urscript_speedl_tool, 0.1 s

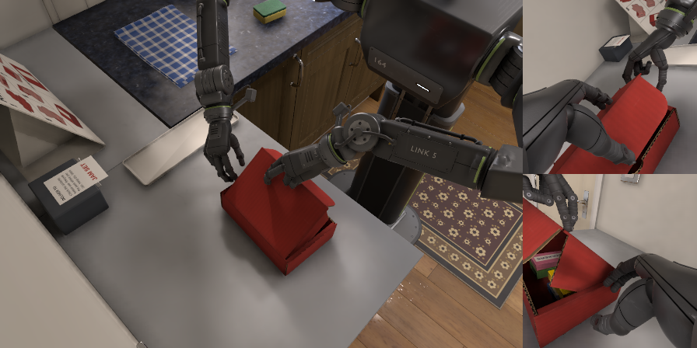R -37 774 553, 42 85 -32, -33 -19 -93, 40, tips 13 13 104, 20 66 105, 5 66 105, -8 34 56, -18 33 50. L 73 710 498, -16 97 18, 96 11 27, 69, tips 13 -1 106, 20 -83 106, 5 -84 106, -8 -34 53, -18 -33 48. Base. Camera 841, 2 82 57, 100 -2 0

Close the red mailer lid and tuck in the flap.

speedl(in_tool([0.000, 0.000, 0.000, 0.00, 0.00, 0.00]), a=5) # right
rq_move(120) # right
set_thumb([0.000, 0.000, 0.000]) # right
set_index([0.000, 0.000, 0.000]) # right
set_middle([0.000, 0.000, 0.000]) # right
set_ring([0.000, 0.000, 0.000]) # right
set_little([0.000, 0.000, 0.000]) # right
speedl(in_tool([-0.031, -0.036, 0.036, 0.07, -0.01, 0.01]), a=5) # left
rq_move(44) # left
set_thumb([0.000, 0.000, 0.000]) # left
set_index([0.000, 0.000, 0.000]) # left
set_middle([0.000, 0.000, 0.000]) # left
set_ring([0.000, 0.000, 0.000]) # left
set_little([0.000, 0.000, 0.000]) # left
set_base([0.000, 0.000, 0.00])
